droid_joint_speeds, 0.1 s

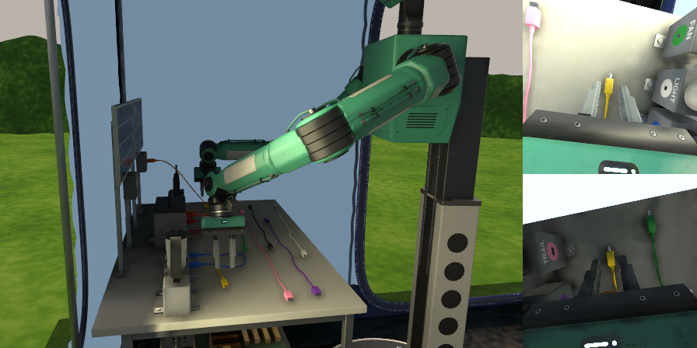R joints 41 19 -23 55 6 -87 87, 720 -415 67, 8 -37 -93, -98 -17 -1, 28. L joints 66 36 -98 80 -118 84 -27, 595 306 61, -7 36 -93, 98 20 0, 28. Torso joints 800. Base. Camera 527 1333 509, -2 -98 -20, -100 2 2

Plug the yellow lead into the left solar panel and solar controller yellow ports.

[0.01, -0.09, -0.01, -0.33, -0.05, 0.29, 0.03, 0.75, -0.14, -0.14, 0.00, -0.29, 0.00, -0.11, 0.06, 0.75, 0.001, 0.000, 0.000, 0.00]
